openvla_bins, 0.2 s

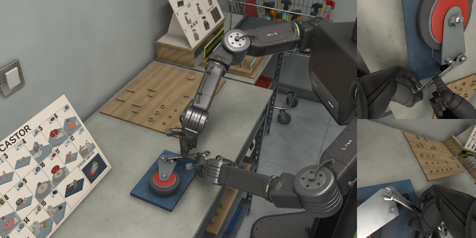R 17 129 1286, -5 93 36, -12 -37 92, 3, tips 15 27 90, 15 47 91, 6 37 53, -8 35 48, -18 34 43. L 70 126 1279, -19 -60 78, 0 -80 -61, 6, tips 14 -33 102, 19 -51 104, 5 -50 103, -8 -34 54, -18 -33 49. Base. Camera 938, 0 -79 -61

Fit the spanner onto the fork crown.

128 128 128 128 128 128 1 128 128 128 128 128 128 128 128 128 128 128 128 128 128 128 130 135 120 128 128 128 48 127 139 132 128 124 130 129 123 131 128 128 129 127 128 130 128 128 128
